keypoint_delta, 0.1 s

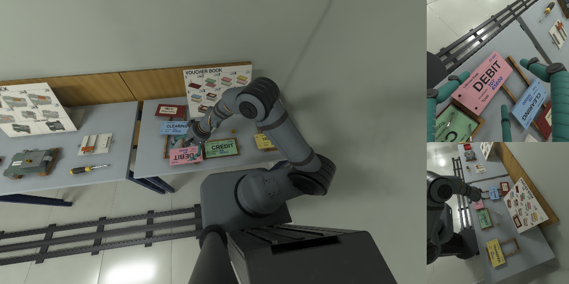R -162 708 337, -55 83 -9, -82 -56 -11, 128. Base. Camera 807, 0 88 47, 100 0 0

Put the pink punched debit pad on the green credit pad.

R491508498488499500496489500 B500500500
